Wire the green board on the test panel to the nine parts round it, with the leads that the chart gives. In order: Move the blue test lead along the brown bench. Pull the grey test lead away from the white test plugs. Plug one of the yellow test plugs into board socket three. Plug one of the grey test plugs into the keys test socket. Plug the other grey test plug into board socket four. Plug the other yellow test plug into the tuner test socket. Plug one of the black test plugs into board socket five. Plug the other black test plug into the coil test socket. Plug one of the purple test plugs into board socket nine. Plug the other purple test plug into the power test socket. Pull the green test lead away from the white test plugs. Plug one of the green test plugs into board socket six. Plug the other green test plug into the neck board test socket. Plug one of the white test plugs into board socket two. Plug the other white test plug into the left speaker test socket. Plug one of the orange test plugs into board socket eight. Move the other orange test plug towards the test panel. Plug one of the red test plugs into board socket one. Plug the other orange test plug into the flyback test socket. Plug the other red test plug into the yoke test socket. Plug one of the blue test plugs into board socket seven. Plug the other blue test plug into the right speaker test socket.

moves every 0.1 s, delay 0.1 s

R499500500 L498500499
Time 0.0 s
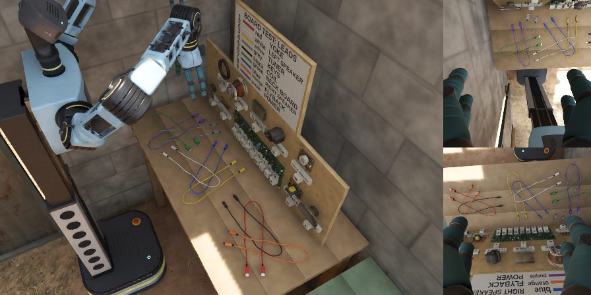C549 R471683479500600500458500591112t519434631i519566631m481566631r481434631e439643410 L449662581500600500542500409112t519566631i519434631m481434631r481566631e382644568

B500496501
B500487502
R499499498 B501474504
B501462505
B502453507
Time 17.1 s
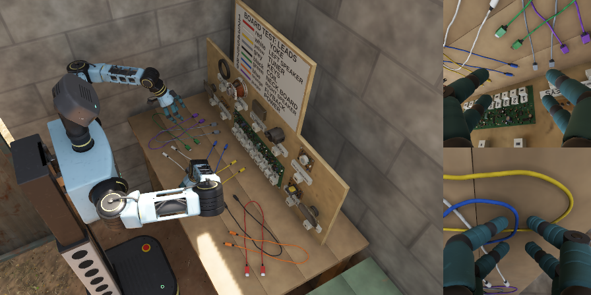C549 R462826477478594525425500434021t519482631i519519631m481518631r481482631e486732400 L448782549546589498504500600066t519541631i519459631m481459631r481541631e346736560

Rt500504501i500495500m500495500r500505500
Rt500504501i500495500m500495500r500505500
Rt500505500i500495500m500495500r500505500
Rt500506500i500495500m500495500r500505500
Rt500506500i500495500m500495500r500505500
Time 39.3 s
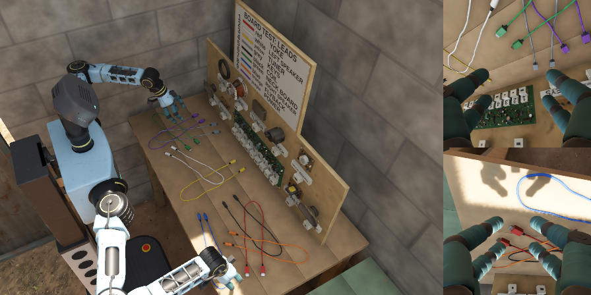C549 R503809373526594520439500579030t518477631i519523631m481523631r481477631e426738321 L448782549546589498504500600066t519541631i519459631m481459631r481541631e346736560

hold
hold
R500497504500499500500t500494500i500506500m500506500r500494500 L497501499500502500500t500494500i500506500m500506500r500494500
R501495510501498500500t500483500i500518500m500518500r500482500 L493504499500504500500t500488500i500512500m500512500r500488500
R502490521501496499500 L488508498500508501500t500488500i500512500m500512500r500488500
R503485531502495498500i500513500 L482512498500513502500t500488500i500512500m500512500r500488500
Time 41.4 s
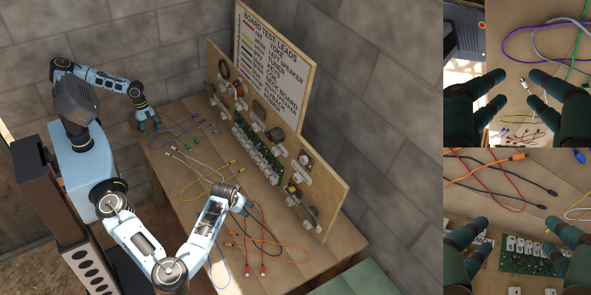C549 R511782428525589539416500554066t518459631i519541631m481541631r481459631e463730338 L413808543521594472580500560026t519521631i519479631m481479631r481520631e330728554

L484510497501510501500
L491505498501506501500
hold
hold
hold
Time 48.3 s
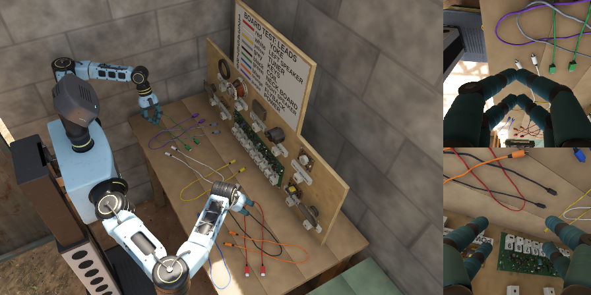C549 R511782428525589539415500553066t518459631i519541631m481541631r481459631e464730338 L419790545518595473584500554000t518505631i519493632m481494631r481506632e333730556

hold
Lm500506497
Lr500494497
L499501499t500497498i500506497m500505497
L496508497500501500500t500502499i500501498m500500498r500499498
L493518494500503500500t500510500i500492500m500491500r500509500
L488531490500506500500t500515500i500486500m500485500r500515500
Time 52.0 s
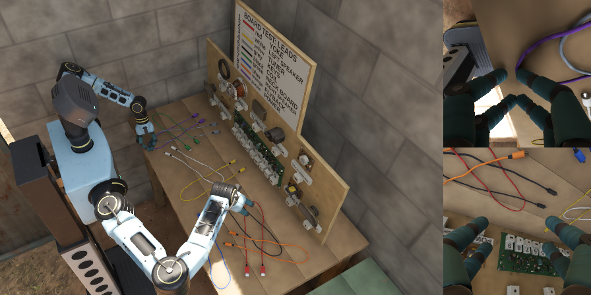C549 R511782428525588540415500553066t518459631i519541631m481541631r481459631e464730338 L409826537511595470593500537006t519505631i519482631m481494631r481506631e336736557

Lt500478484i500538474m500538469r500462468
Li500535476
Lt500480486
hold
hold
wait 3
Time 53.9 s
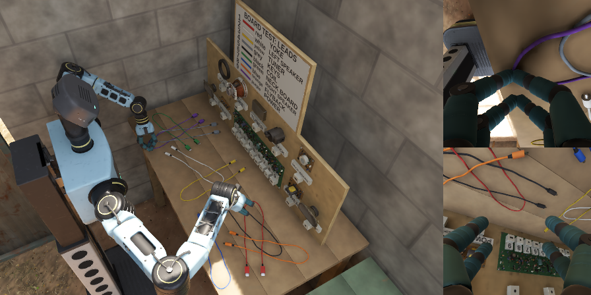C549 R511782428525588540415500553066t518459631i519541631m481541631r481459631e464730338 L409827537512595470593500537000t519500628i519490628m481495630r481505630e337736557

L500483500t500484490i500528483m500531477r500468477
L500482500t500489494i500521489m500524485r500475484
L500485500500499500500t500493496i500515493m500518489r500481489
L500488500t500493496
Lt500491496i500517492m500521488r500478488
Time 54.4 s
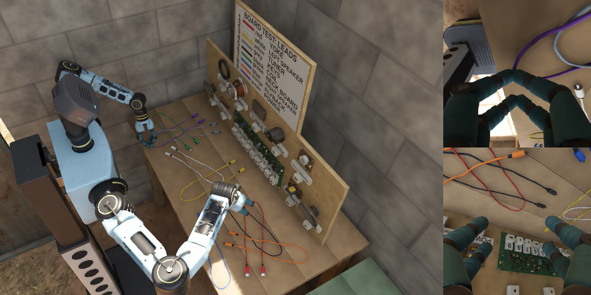C549 R511782428525588539415500553066t518459631i519541631m481541631r481459631e464730338 L410821538512595470592500538000t519501628i519490629m481495630r481505631e335734556

Lt500488493i500521489m500525484r500475484
Lt500486492i500525486m500529481r500471481
Lt500483489i500528482m500532477r500468476
Lt500481487i500531479m500535474r500465473
Lt500479485i500534476m500537470r500462469
Lt500482488i500530479m500533474r500466473
L500499500500498500500t500490493i500522487m500524483r500476482
L500499501500495500500t500506500i500505497m500503495r500497495
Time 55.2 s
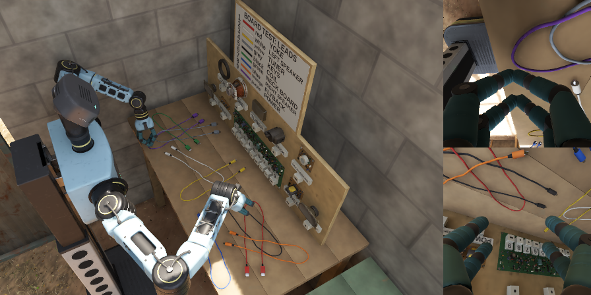C549 R511782428525589539415500553066t518459631i519541631m481541631r481459631e464730338 L410819538513595470592500539000t519501628i519491629m481495630r481505631e334733556

L501499502500490499500t500517503i500491502m500488500r500513500
L501499503499486499500t500517503i500489503m500486501r500515501
L501499504499481499500t500512502r500513502
L501499505499478499500i500495501r500506501
L501499506499475500500t500500501m500498500
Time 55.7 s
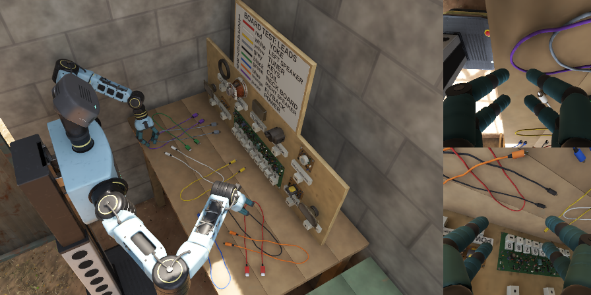C549 R511782428525589539415500553066t518459631i519541631m481541631r481459631e464730338 L411819539518594472585500553020t519519631i519482631m481483630r481518631e333732556

L502499506499474499500t500499500m500500501
L502498506499474499500i500501500r500499500
L502498506500474499500
L501498506500474499500t500499500m500501500
L501498507500474499500e493498496
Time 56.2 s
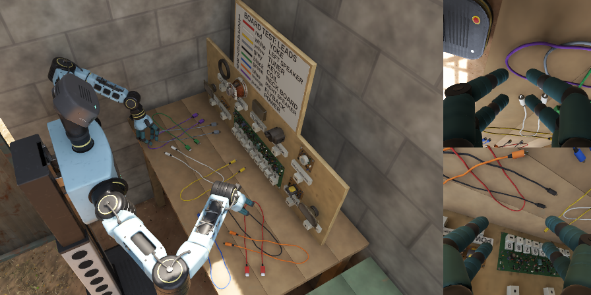C549 R511782428525589539415500553066t518459631i519541631m481541631r481459631e464730338 L412819542527594479561500579019t519518631i519482631m481482631r481518631e331729554

L501499506499475499500e495498497
L501499507499475499500t500499500i500501500m500501500r500499500e495499497
L501499507499474499500
L500499507500474499500
L500498506500474499500
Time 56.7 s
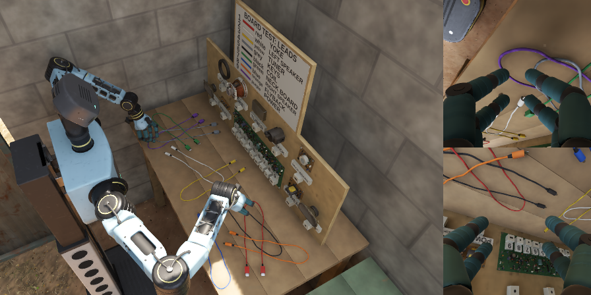C549 R511782428525589539415500553066t518459631i519541631m481541631r481459631e464729338 L412818544533593488534500594017t519517631i519483631m481483631r481517631e329727553

L500498506500474499500
L500498506500474499500
L500499507500474499500
L500499507500474499500
L499498507500474499500
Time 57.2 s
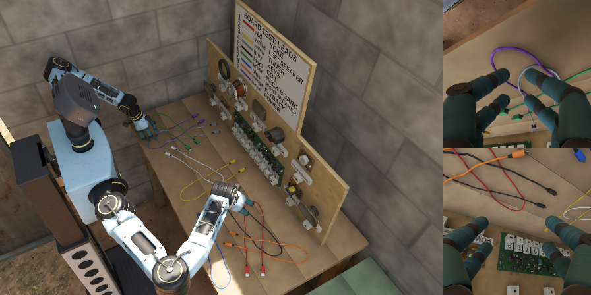C549 R511782428525589539415500553066t518459631i519541631m481541631r481459631e464730338 L413818548536593501496500600017t519516631i519484631m481483631r481517631e328726552

L499498507500474499500
L499498507501474499500
L499499506501474499500
L499499506501474499500
L499498507501474499500
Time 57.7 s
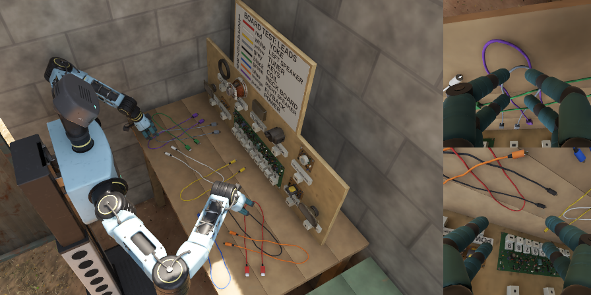C549 R511782428525589539415500553066t518459631i519541631m481541631r481459631e464730338 L413817551535593513465500594017t519516631i519484631m481483631r481517631e328727553

L500498508501474499500
L500498508500476499500
L500499506500479499500
L499499505501483499500
L499499503501488499500
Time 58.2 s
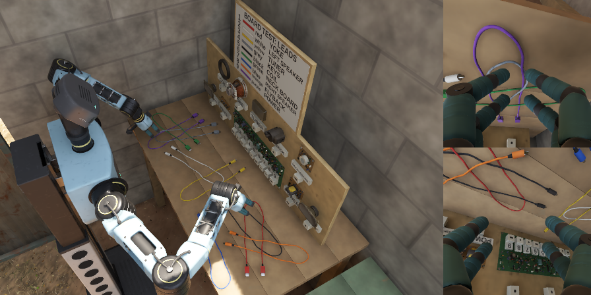C549 R511782428525589539415500553066t518459631i519541631m481541631r481459631e464730338 L413817554529592525434500575017t519516631i519484631m481483631r481517631e330730554

hold
hold
L499500500500499500500
hold
hold
hold
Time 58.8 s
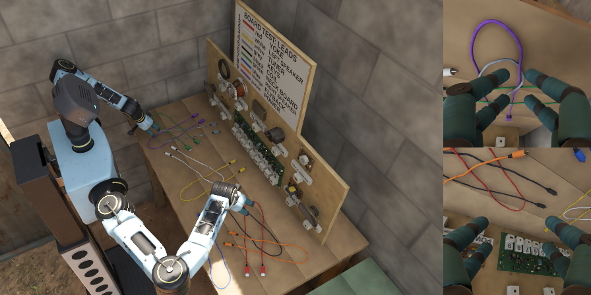C549 R511782428525589539415500553066t518459631i519541631m481541631r481459631e464730338 L413817555528592528428500570017t519516631i519484631m481483631r481517631e331731555

L500503501500501500500
L501507503500503500500
L502514506500506500500
L503518508500507500500
L503519507500507500500
L502517504
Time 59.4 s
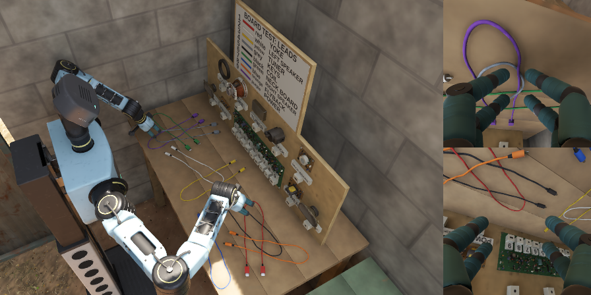C549 R511782428525588539415500553066t518459631i519541631m481541631r481459631e464730338 L414821557529592526432500574017t519516631i519484631m481483631r481517631e332732555

L500513502
L499510500
hold
hold
hold
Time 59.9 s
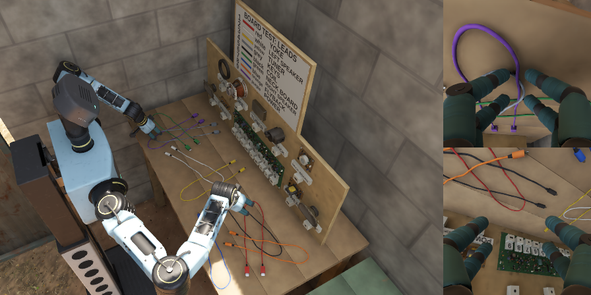C549 R511782428525588540415500553066t518459631i519541631m481541631r481459631e464730338 L414825557530592526435500576016t519516631i519484631m481483631r481517631e334734556

Li500499501
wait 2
Lt500496500i500503501m500505500r500496500
hold
Lt500495500i500504500m500505500r500496500
Lt500495500i500505500m500506500r500496500
Lt500495500i500505500m500505500r500496500
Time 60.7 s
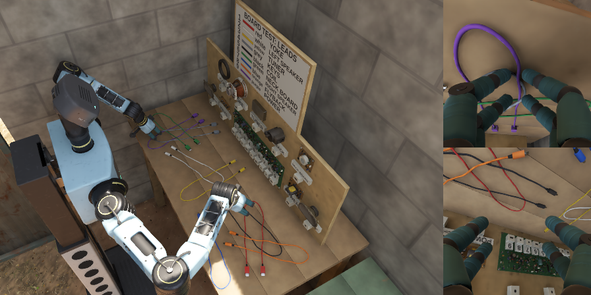C549 R511782428525588540415500553066t518459631i519541631m481541631r481459631e464730338 L414825557530592525435501576011t519513631i519485631m481487631r481513631e334734556

Lt500495500i500501500m500505500r500496500
Lt500495500i500499500m500506500r500496500
Lt500495500m500506500r500496500
Lt500495500m500506500r500496500
Lt500495500m500506499r500495500
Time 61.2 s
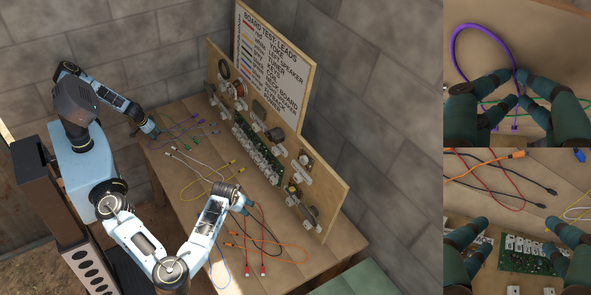C549 R511782428525588540415500553066t518459631i519541631m481541631r481459631e464730338 L414825557530592525435501576004t519506631i519485631m481494631r481509631e334734556

Lm500505499r500494500
Lr500493499
Lr500492499
Lt500496498i500506498m500510495r500491496
Lt500492496i500512496m500517492r500486493
Lt500489494i500518493m500522488r500481489
Li500517493
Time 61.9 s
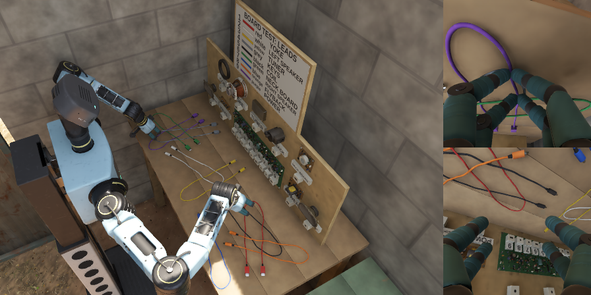C549 R511782428525588540415500553066t518459631i519541631m481541631r481459631e464730338 L414825557530592525435501576000t519500631i519485631m481496633r481506632e334734556

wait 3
L498501500
L498500500
L498497500
L498492500
L500487500
L502481500500501500500
L504476499500503500500
L506471500500504501500
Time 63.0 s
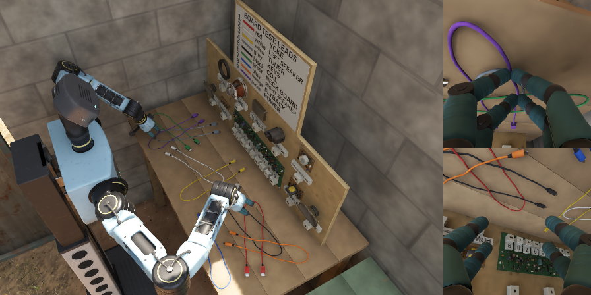C549 R511782428525589539415500553066t518459631i519541631m481541631r481459631e464730338 L414822558530592525435500576000t519500631i519486631m481496633r481506632e333733556

L508469500500505501500
L509470500499505501500
L508475500499505501500
L506481500499504500500
L504487500500503500500
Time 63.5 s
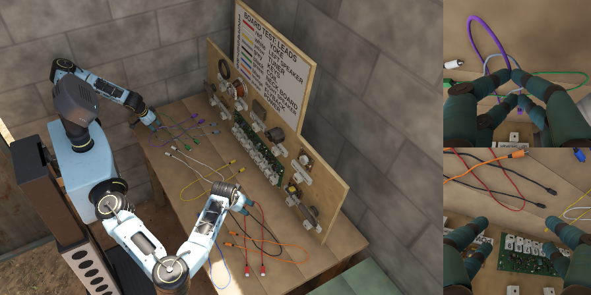C549 R511782428525589539415500553066t518459631i519541631m481541631r481459631e464730338 L417811558530593523439500580000t519500631i519486631m481496633r481506632e331730555

hold
hold
hold
hold
hold
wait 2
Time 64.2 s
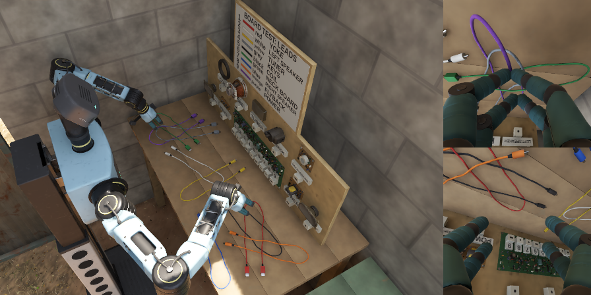C549 R511782428525589539415500553066t518459631i519541631m481541631r481459631e464730338 L418808558531593522441500581000t519500631i519486630m481496633r481506632e331729554

L500498499
L501495499500501500500
L502490500500502499500
L503486500501503499500
L504481501501504498500
L505476501501505498500
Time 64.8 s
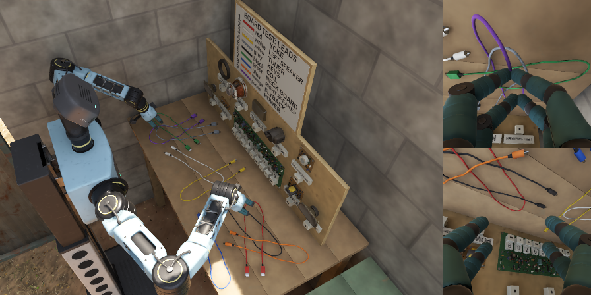C549 R511782428525589539415500553066t518459631i519541631m481541631r481459631e464730338 L419806558531592522443500582000t519499631i519486630m481496633r481506632e330729554

L507470502501506498500
L509465502501507498500e493498497
L510461502502508497500
L511457503502509497500
L511455503502510496500
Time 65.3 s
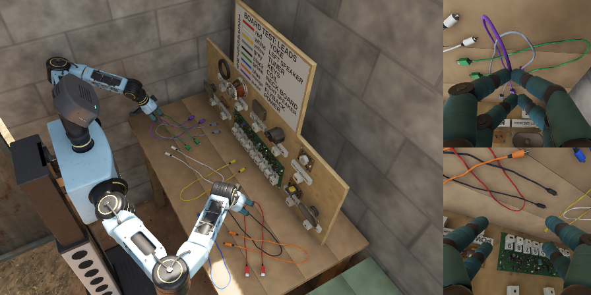C549 R511782428525589539415500553066t518459631i519541631m481541631r481459631e464730338 L422795558535591521450500586000t519499631i519486630m481496633r481506632e328727553

L512454503502510496500
L512453502502510496500
L511452502502509496500
L510452502501509497500
L510452502501508497500
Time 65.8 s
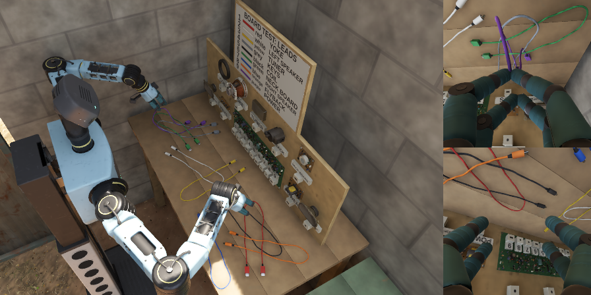C549 R511782428525588539415500553066t518459631i519541631m481541631r481459631e464730338 L427779559542589518460500592000t519499630i519486630m481496633r481506632e327726552

L509452502501508496500
L509453501501507496500
L508452501501507496500
L507452501501506496500
L506451500501505497500
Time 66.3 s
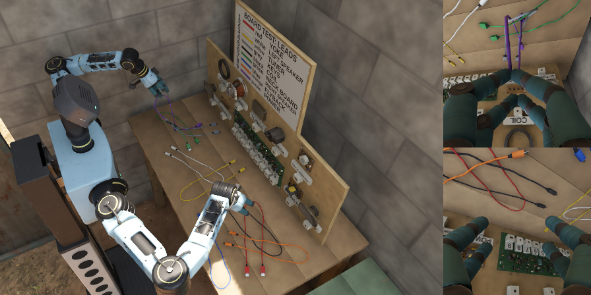C549 R511782428525589539415500553066t518459631i519541631m481541631r481459631e464730338 L431758560548587514471500596000t519499630i519486630m481496633r481506632e330727554

L506451500501505497500
L506451500501505497500
L506451500501505496500e524502509
L506452500501504496500e526500509
L505452500501504496500e528497509
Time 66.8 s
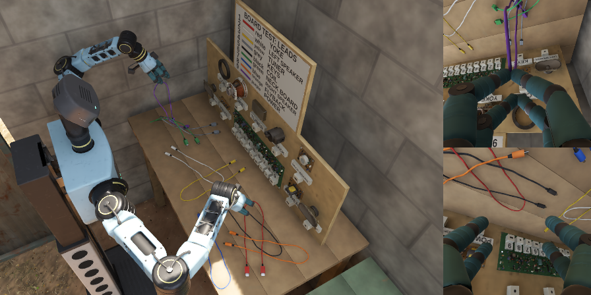C549 R511782428525589539415500553066t518459631i519541631m481541631r481459631e464730338 L434739561552584512478500598000t519499630i519486630m481496633r481506632e338729558

L505454500501504497500e531498509
L505457499501504497500e531497508
L504462499501504497500e528496506
L503467499e524493504
L502473499501502498500
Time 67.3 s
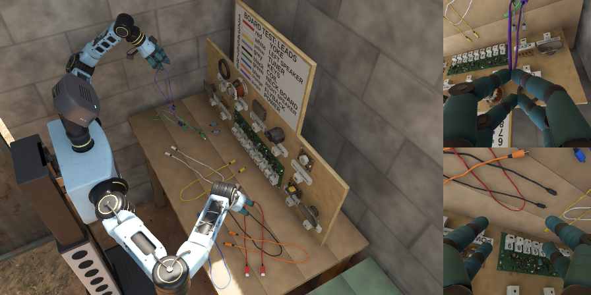C549 R511782428525589539415500553066t518459631i519541631m481541631r481459631e464730338 L437722561556582509483500599000t519499630i519486630m481496633r481506632e349728561

L502477499
L501483499500502499500
L501488500500501499500
hold
hold
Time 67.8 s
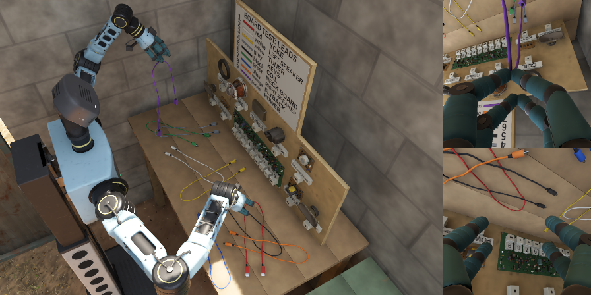C549 R511782428525588539415500553066t518459631i519541631m481541631r481459631e464730338 L438713561558581508486500599000t519499630i519486630m481496633r481506632e356726562

hold
hold
hold
hold
hold
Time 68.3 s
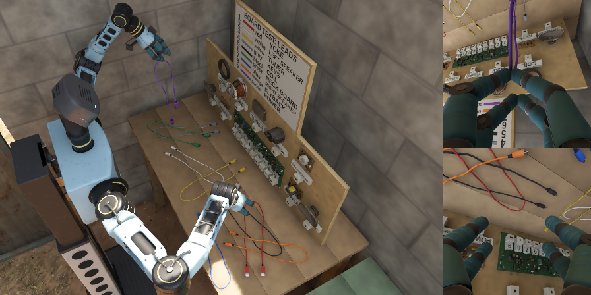C549 R511782428525589539415500553066t518459631i519541631m481541631r481459631e464730338 L438712561558581508486500599000t519499630i519486630m481496633r481506632e356726562

hold
hold
hold
hold
hold
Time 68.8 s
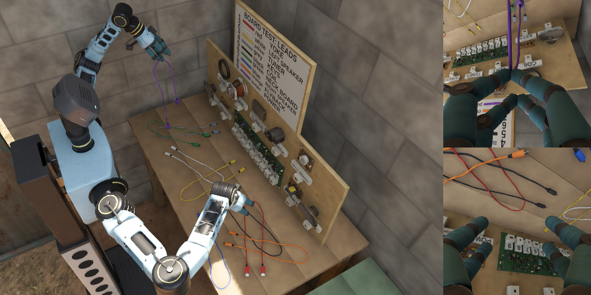C549 R511782428525589539415500553066t518459631i519541631m481541631r481459631e464730338 L438712561558581508486500599000t519499630i519486630m481496633r481506632e356726562

hold
hold
hold
hold
hold
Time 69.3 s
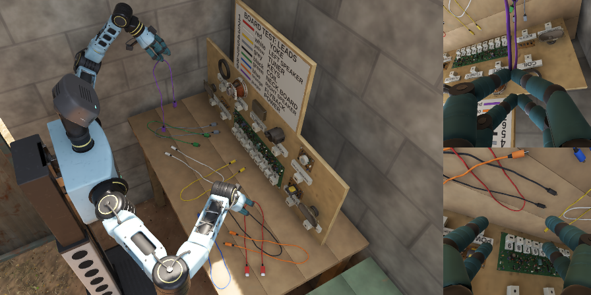C549 R511782428525589539415500553066t518459631i519541631m481541631r481459631e464730338 L438712561558581508486500599000t519499630i519486630m481496633r481506632e356726562

hold
hold
hold
hold
hold
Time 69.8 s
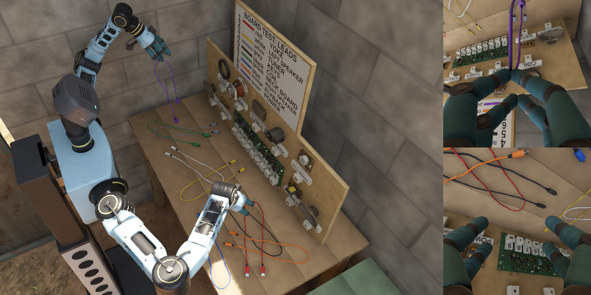C549 R511782428525589539415500553066t518459631i519541631m481541631r481459631e464730338 L438712561558581508486500599000t519499630i519486630m481496633r481506632e356726562

hold
hold
hold
hold
hold
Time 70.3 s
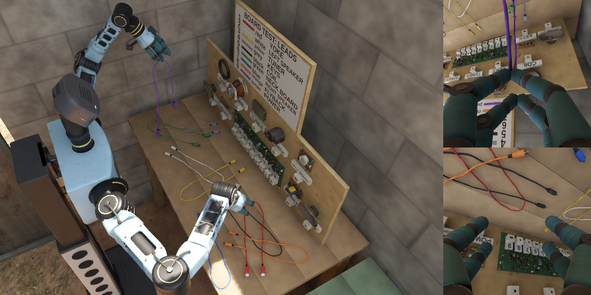C549 R511782428525589539415500553066t518459631i519541631m481541631r481459631e464730338 L438712561558581508486500599000t519499630i519486630m481496633r481506632e356726562

hold
hold
hold
hold
hold
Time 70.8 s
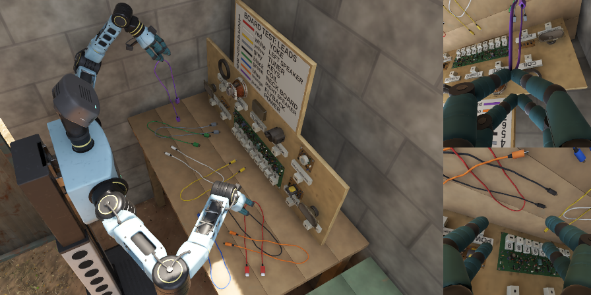C549 R511782428525589539415500553066t518459631i519541631m481541631r481459631e464730338 L438712561558581508486500599000t519499630i519486630m481496633r481506632e356726562

hold
hold
hold
hold
hold
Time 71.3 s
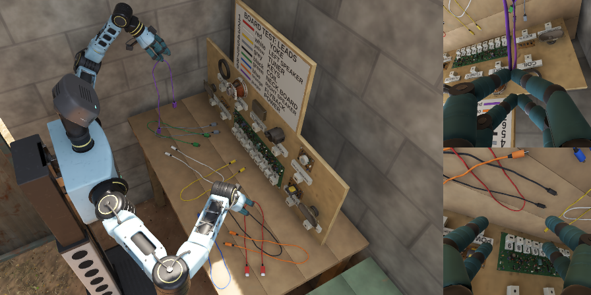C549 R511782428525589539415500553066t518459631i519541631m481541631r481459631e464730338 L438712561558581508486500599000t519499630i519486630m481496633r481506632e356726562

hold
hold
hold
hold
hold
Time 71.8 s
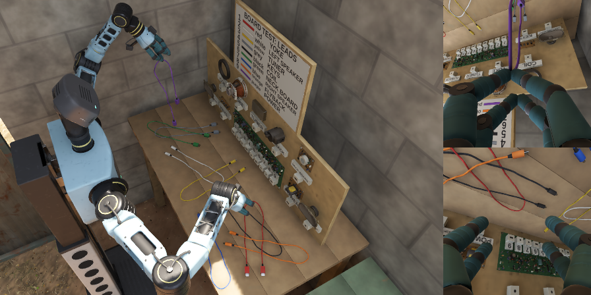C549 R511782428525589539415500553066t518459631i519541631m481541631r481459631e464730338 L438712561558581508486500599000t519499630i519486630m481496633r481506632e356726562

hold
hold
hold
hold
hold
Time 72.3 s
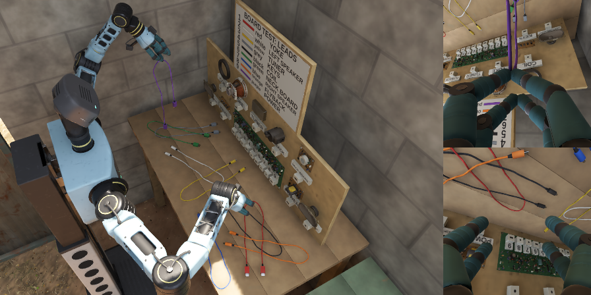C549 R511782428525589539415500553066t518459631i519541631m481541631r481459631e464730338 L438712561558581508486500599000t519499630i519486630m481496633r481506632e356726562

hold
hold
hold
hold
hold
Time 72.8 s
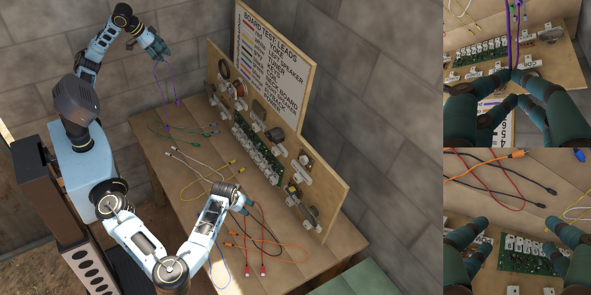C549 R511782428525589539415500553066t518459631i519541631m481541631r481459631e464730338 L438712561558581508486500599000t519499630i519486630m481496633r481506632e356726562

hold
hold
hold
hold
hold
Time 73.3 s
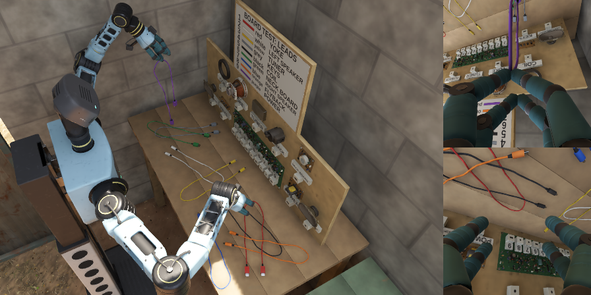C549 R511782428525589539415500553066t518459631i519541631m481541631r481459631e464730338 L438712561558581508486500599000t519499630i519486630m481496633r481506632e356726562

hold
hold
hold
hold
hold
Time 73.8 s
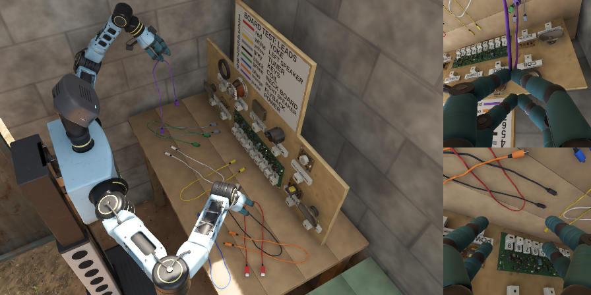C549 R511782428525589539415500553066t518459631i519541631m481541631r481459631e464730338 L438712561558581508486500599000t519499630i519486630m481496633r481506632e356726562

hold
hold
hold
hold
hold
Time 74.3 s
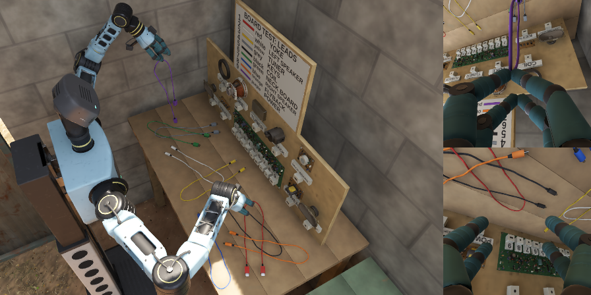C549 R511782428525589539415500553066t518459631i519541631m481541631r481459631e464730338 L438712561558581508486500599000t519499630i519486630m481496633r481506632e356726562

hold
hold
hold
hold
hold
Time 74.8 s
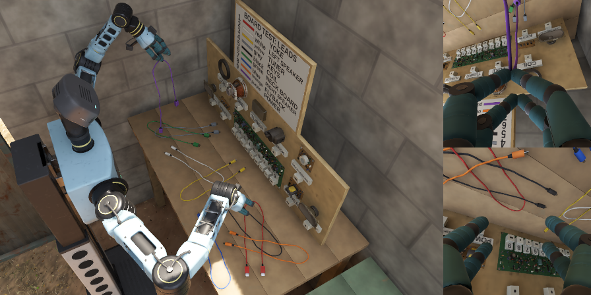C549 R511782428525589539415500553066t518459631i519541631m481541631r481459631e464730338 L438712561558581508486500599000t519499630i519486630m481496633r481506632e356726562

hold
hold
hold
hold
hold
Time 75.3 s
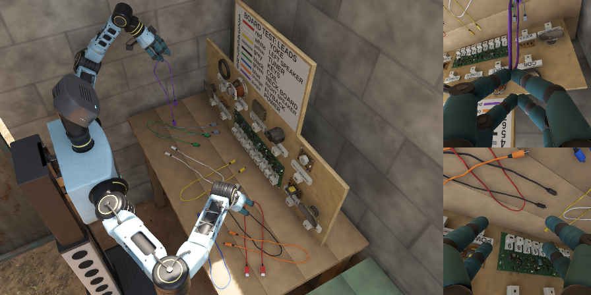C549 R511782428525589539415500553066t518459631i519541631m481541631r481459631e464730338 L438712561558581508486500599000t519499630i519486630m481496633r481506632e356726562

hold
hold
hold
hold
hold
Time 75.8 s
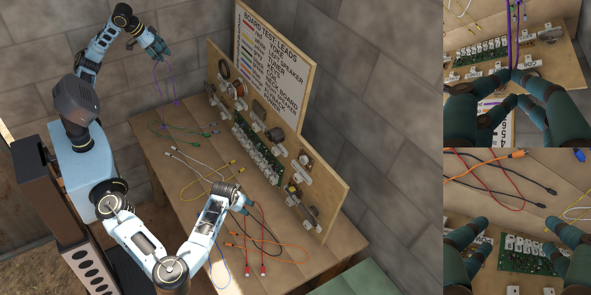C549 R511782428525589539415500553066t518459631i519541631m481541631r481459631e464730338 L438712561558581508486500599000t519499630i519486630m481496633r481506632e356726562

hold
hold
hold
L499500497
L500500495500501500500
